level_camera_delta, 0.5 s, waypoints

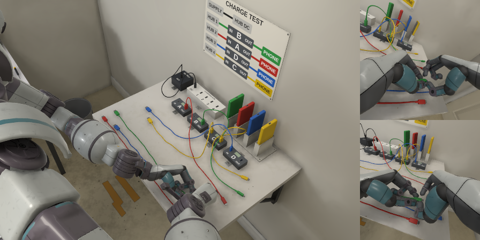R 51 1040 583, -21 94 28, 81 1 59, 11, tips 25 36 132, 26 80 135, 9 54 92. L 31 1037 604, 57 46 -68, -75 -5 -66, 0, tips 25 -44 153, 24 -71 155, 9 -54 81. Base. Camera 1882, 0 73 69, 100 0 0

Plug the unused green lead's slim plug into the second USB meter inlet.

R505488494504500502499t499501502i500500500m500501499 L500500500500500500500t503485495i503516494m500500500 B500500500
